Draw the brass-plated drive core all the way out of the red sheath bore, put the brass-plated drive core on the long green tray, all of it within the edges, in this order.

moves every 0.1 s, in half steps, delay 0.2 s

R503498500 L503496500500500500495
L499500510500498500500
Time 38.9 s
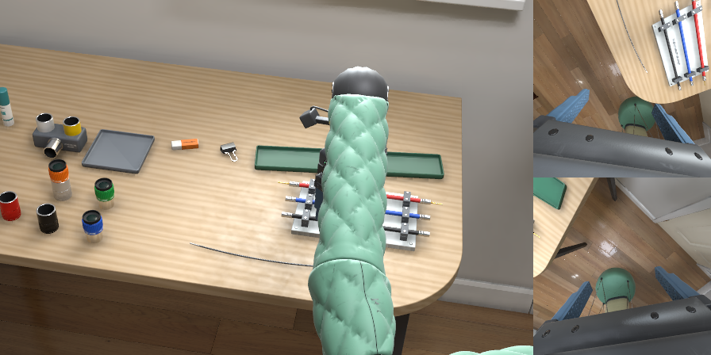C539 R669734589500600500575500566110e788697625 L542724504500600500575500566110e539688379

L494508527500494500486
L487518553500488500500
L480526576500482500490
L475530591500478500500e485494594
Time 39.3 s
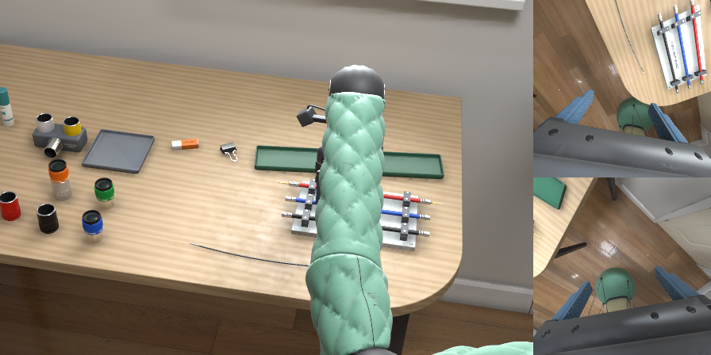C539 R669734589500600500575500566110e788697625 L540726508500600500573500569096e538688381

L473532596500476503489
L473532599500476503500
L473534599501476501490
L473532596501476501500
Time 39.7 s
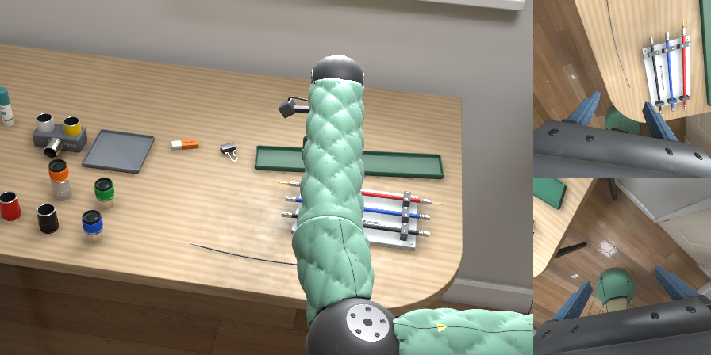C539 R669734589500600500575500566110e788697625 L534734530500600499559500581075e535687404

L471534598501476501490e502506612
L470534599501476501500
L471532598501476501490
L473534596501476501500
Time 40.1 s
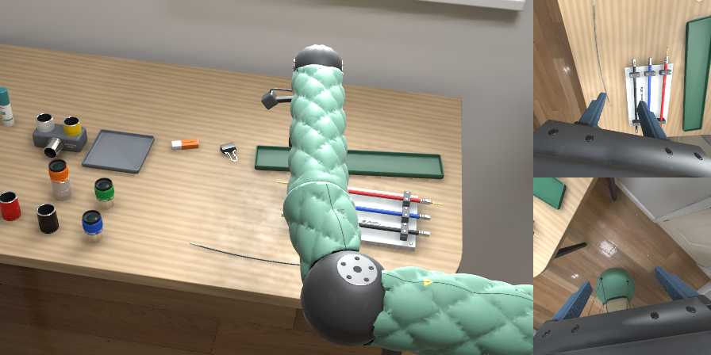C539 R669734589500600500575500566110e788697625 L528741548501600499546500589055e535688419

L473536596501478501488e519522614
L472546591501476501500e523524612
L475554585501474501500e526534609
L478568569500480503500e526542593
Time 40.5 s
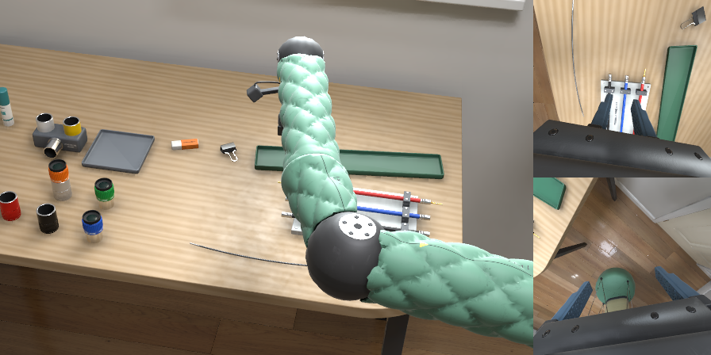C539 R669734589500600500575500566110e788697625 L521751572501600499527500596033e538692446

L483578552503490503500e521548578
L489568528503496503500e515544549
L496552510e510536533
L500526500
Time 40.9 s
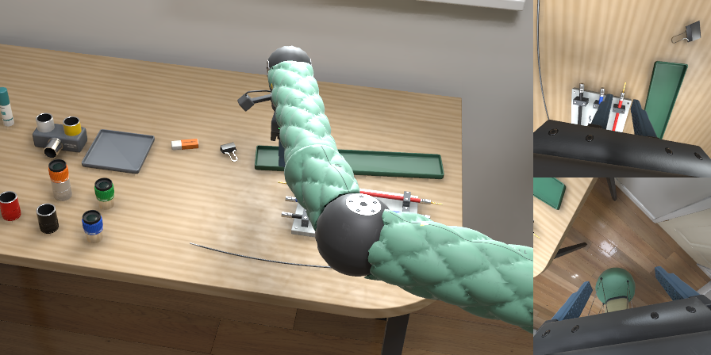C539 R669734590500600500575500566110e788697625 L518764583500600500518500598033e541697457

hold
L498500496500500500500
hold
hold
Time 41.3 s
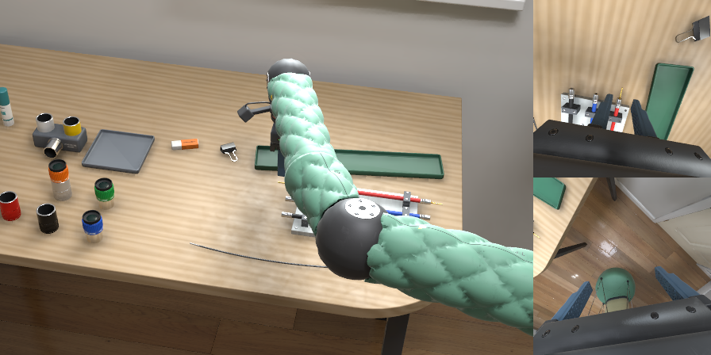C539 R669734589500600500575500566110e788697625 L518770584500600500518500598033e542701459

L500504497
L500516497
L498530496
L498538496
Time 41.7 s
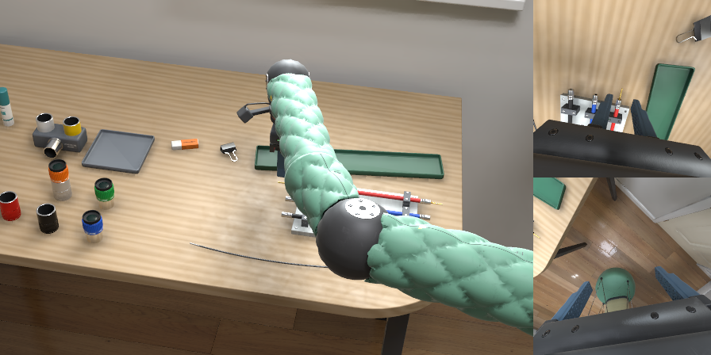C539 R669734589500600500575500566110e788697625 L518772584500600500518500598033e542702460

L498536496
L500526497
L500514497
L500504497
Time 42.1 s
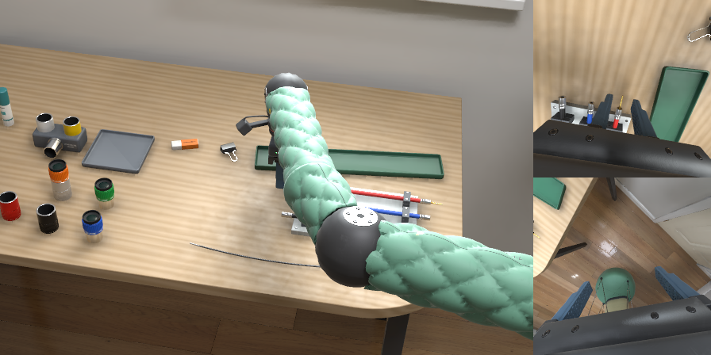C539 R669734589500600500575500566110e788697625 L517779584500600500518500598033e542706460

hold
L500498497500500500467
hold
hold
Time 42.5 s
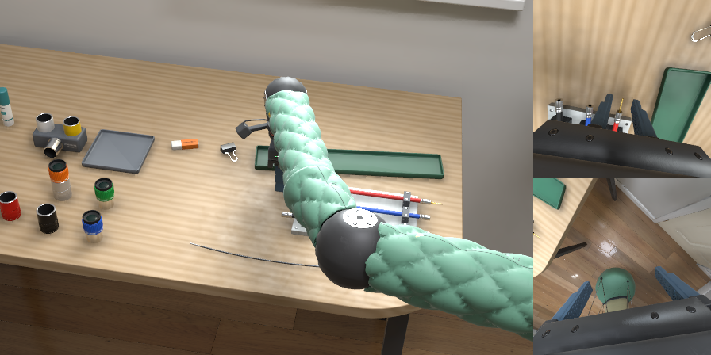C539 R669734589500600500575500566110e788697625 L517780584500600500518500598028e542707460

hold
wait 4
L501496496
L501494496
L501494496
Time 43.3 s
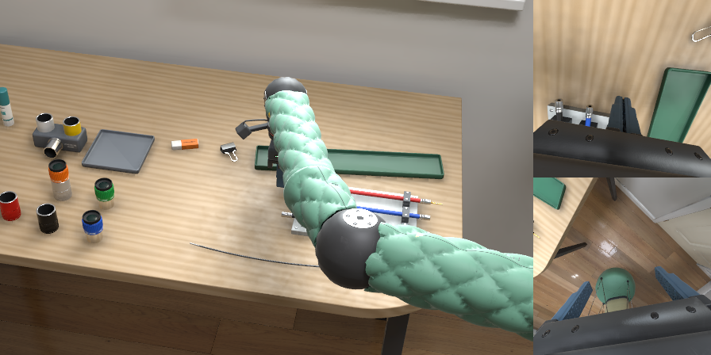C539 R669734589500600500575500566110e788697625 L517780584500600500518500598002e542707460

hold
hold
L497498497
L483498501
L466498505501500501500
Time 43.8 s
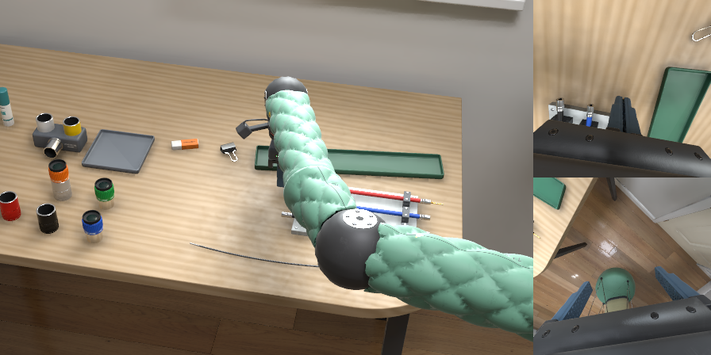C539 R669734589500600500575500566110e788697625 L517780584500600500518500598002e542707460

L448496507502500507500e515508540
L437494511504500514500e516498542
L424488513504500525500
L414484512506500532500
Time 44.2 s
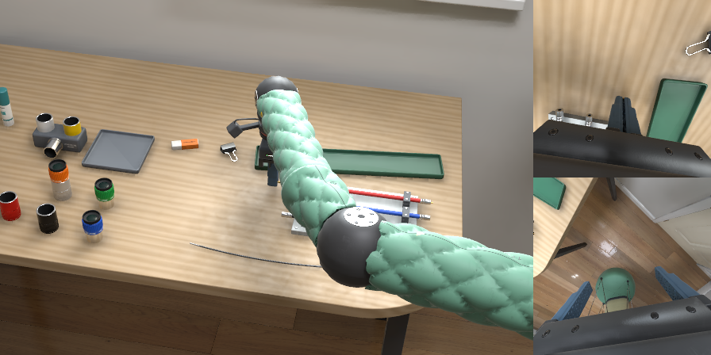C539 R669734589500600500575500566110e788697625 L511780585498600500518500598002e543707462

L409478512508500536500
L410474513508500539500
L414466515508500539500
L413460513508500539500e518492537
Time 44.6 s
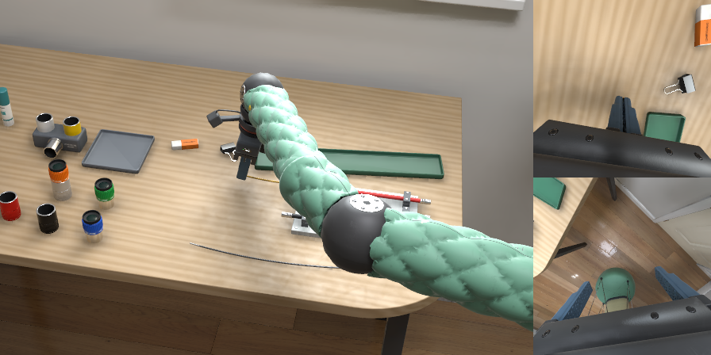C539 R669734589500600500575500566110e788697625 L493778588478598504518500598002e544704466

L417454512506500538500e519492539
L420446511506500538500e519496539
L427440510506500538500e519496533
L427434510508500539500e519494536
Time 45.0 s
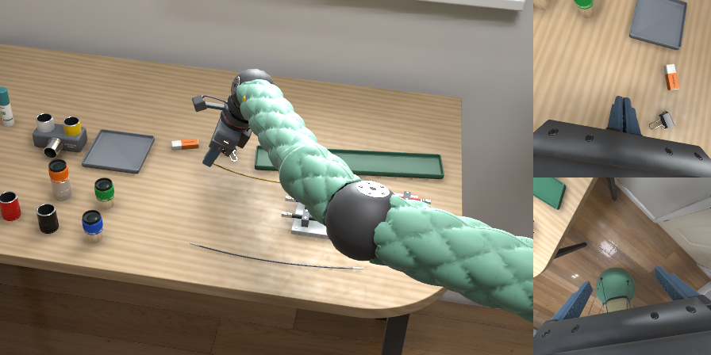C539 R669734589500600500575500566110e788697625 L475771592453588508518500598002e546700469

L430430509508500536500e520498537
L430424509508500536500e521502543
L433424509506500535500e525504547
L440428508505500531500e526510552
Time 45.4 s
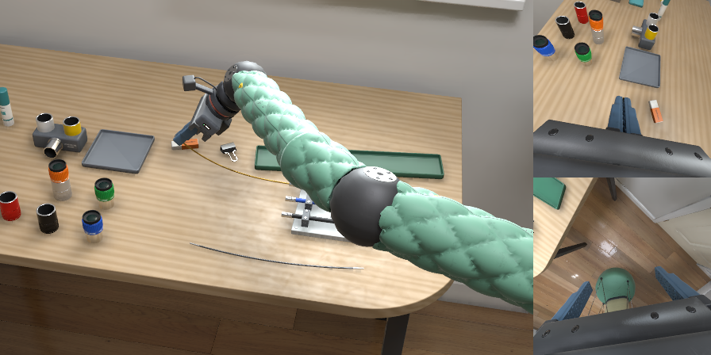C539 R669734589500600500575500566110e788697625 L457756595430570513517500598002e548695473

L453444504504500522500e525510547
L469464502504500514500e523518540
L484480499
hold
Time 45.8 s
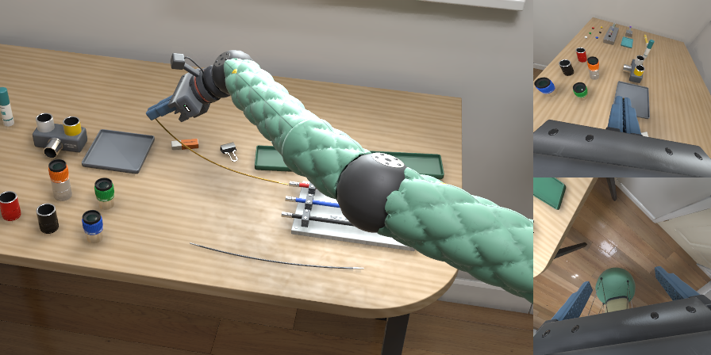C539 R669734589500600500575500566110e788697625 L446744597418556514517500598002e550693477

L501496496
hold
L504494496
L511482494500502494500
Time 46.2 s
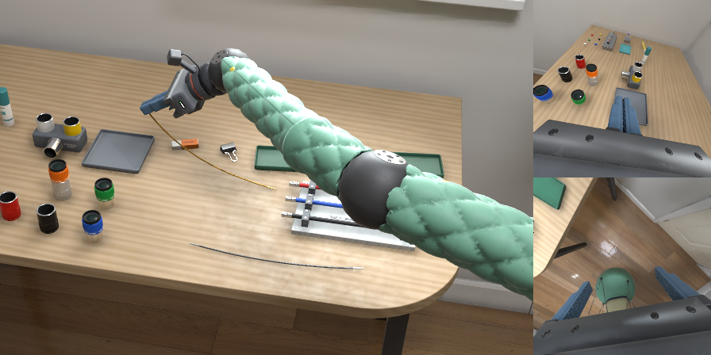C539 R669734589500600500575500566110e788697625 L444742597417553515517500598002e551693478

L522462490498502485500
L538438488496500475500
L553422489494498468500
L567416485494500465500e514464518
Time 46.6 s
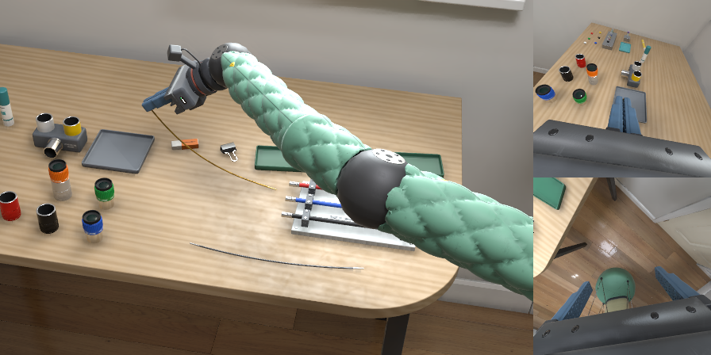C539 R669734589500600500575500566110e788697625 L447737597421559515518500598002e550689475

L574414483494500465500
L573408482494500468500
L569408486496500472500
L566412495496498480500e524468530
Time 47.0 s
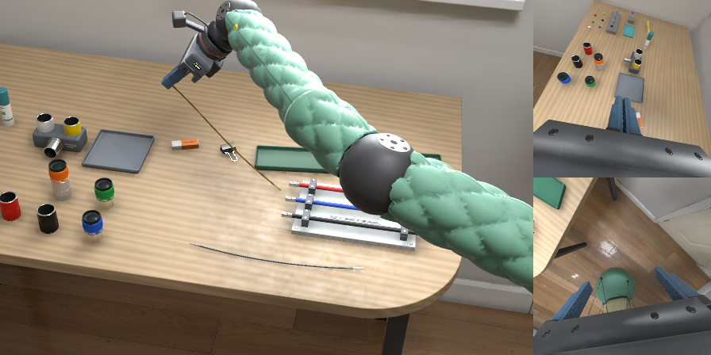C539 R669734589500600500575500566110e788697625 L459722594435575512518500598002e550680472

L568424505498498485500e528470538
L587454516497496479500e529486542
L603494520497494470500e524508548
L613524526498494466500e520522550
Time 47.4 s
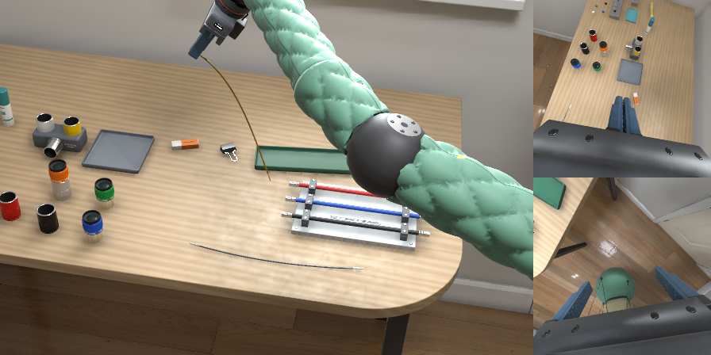C539 R669734589500600500575500566110e788697625 L474705594447584510517500598002e552671471

L611538527500494467500e515530549
L611542527498494469500e517534547
L609542525498494469500e517536547
L612544525498494469500e517536544
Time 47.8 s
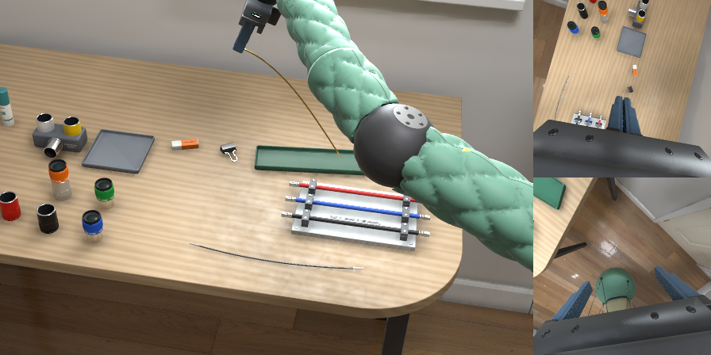C539 R669734589500600500575500566110e788697625 L499708600469595506513497599002e554672476

L609542525498494472500
L599548524498494472500
L586552521500496473500
L554546511500496482500
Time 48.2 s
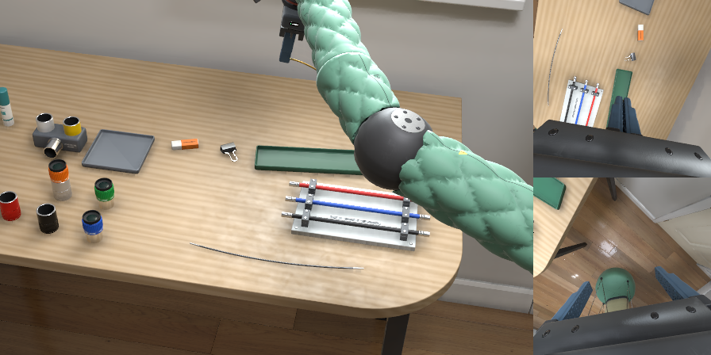C539 R669734589500600500575500566110e788697625 L519717606486599504508497600002e555676479

L529534504500498492500
L510518498
hold
hold
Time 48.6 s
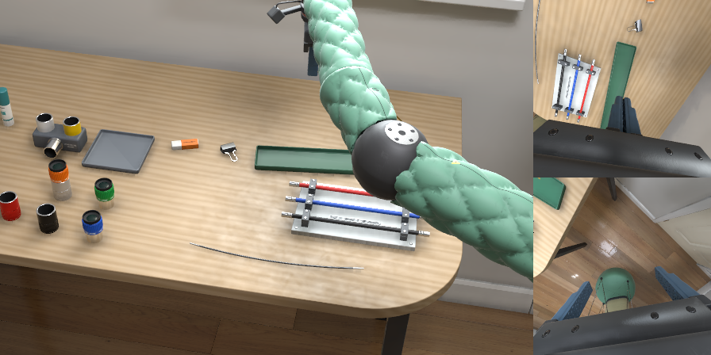C539 R669734589500600500575500566110e788697625 L532727609500600503505497600002e555683482

hold
hold
L500514497
L497534497
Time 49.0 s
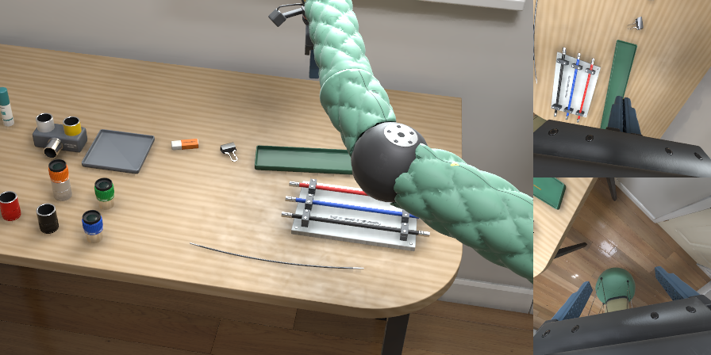C539 R669734589500600500575500566110e788697625 L532727609500600503505497600002e555684482

L486558498e508536524
L472570499e510544525
L460576499e513548530
L453576498e516550533
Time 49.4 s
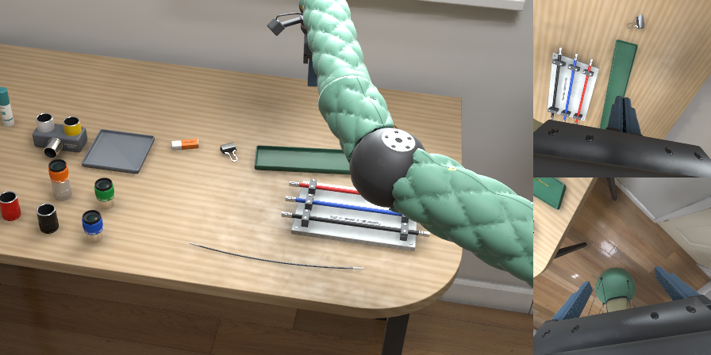C539 R669734589500600500575500566110e788697625 L530737610500600503505497600002e554689483

L453580498
L459580498
L467584498
L473586497
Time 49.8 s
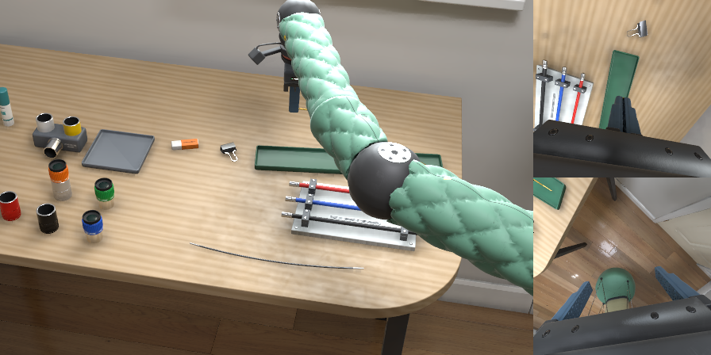C539 R669734589500600500575500566110e788697625 L522752610500600503505497600002e555696485

L480582498e525556538
L484574497e526548534
L491558498e526538534
L497544495
